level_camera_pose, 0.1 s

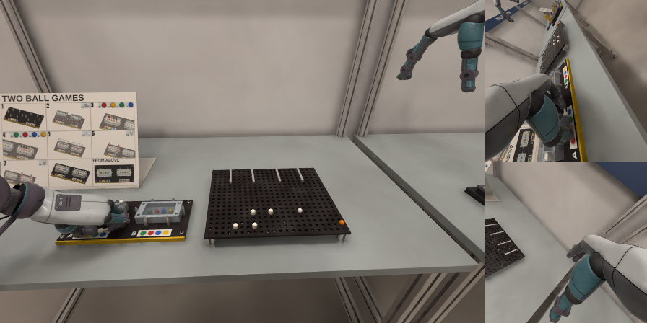R 455 109 565, 0 100 0, -39 0 92, 119, tips 21 -14 152, 30 130 154, 6 130 155. L -340 431 392, -11 90 42, -95 3 -32, 9, tips 24 -37 133, 26 -78 135, 9 -55 93. Base. Head -23 31. Camera 1246, 0 52 86, 100 0 0
R614527391500600500461500592119t500500500i500500500m500500500 L415608348489590542405503468009t500500500i500500500m500500500 B500500500 E500500

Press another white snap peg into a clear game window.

L415608348488590542405503468006t500499500i500503500
